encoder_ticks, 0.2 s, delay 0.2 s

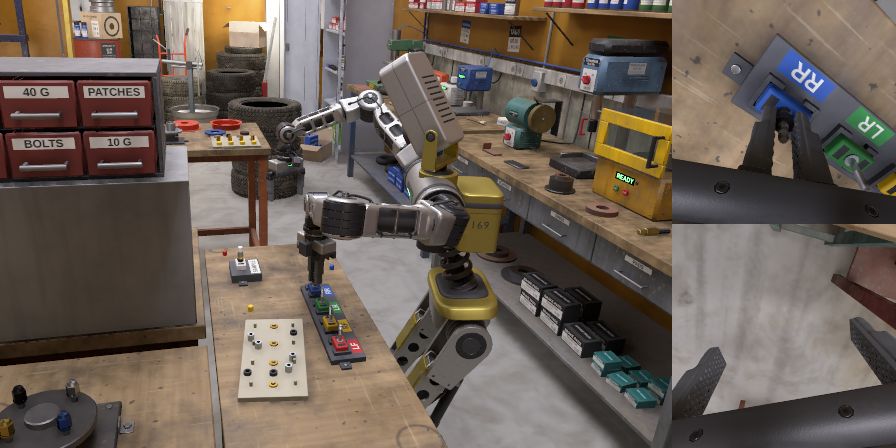R joints -41 136 26 87 -53 70 -114, 477 -355 132, 0 0 -100, 75 66 0, 110. L joints 106 36 -109 120 -83 76 -59, 355 107 56, 0 0 -100, -63 77 0, 15. Torso joints 397. Base. Camera 308 1503 757, 0 -93 -36, -100 -1 4
1579,3600,2344,3034,1443,2849,746,110,3253,2453,810,3414,1100,2909,1373,15,397,0,0,2048

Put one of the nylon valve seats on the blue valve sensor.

1579,3601,2344,3033,1444,2850,746,110,3242,2452,804,3412,1087,2901,1375,0,396,0,0,2048
